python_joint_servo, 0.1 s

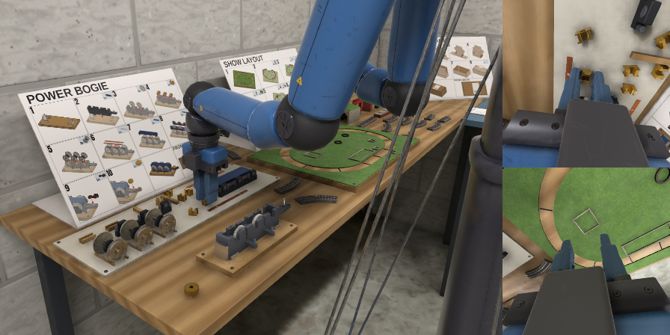R joints 39 -9 120 0 -112 1, 305 -400 117, 0 0 -100, -64 -77 0, 40. L joints -32 15 76 0 -91 106, 459 -23 29, 0 0 -100, 96 -29 0, 20. Torso joints 818. Base. Camera 33 772 460, 34 -86 -37, -93 -37 0
right.servo_j([0.687, -0.150, 2.098, 0.000, -1.948, 0.010])
right.gripper.move(0.040)
left.servo_j([-0.560, 0.260, 1.335, 0.003, -1.595, 1.842])
left.gripper.move(0.020)
torso.move(0.818)
base.move(0.000, 0.000, 0.000)

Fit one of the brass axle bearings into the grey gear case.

left.servo_j([-0.559, 0.260, 1.336, 0.003, -1.597, 1.834])
left.gripper.move(0.007)
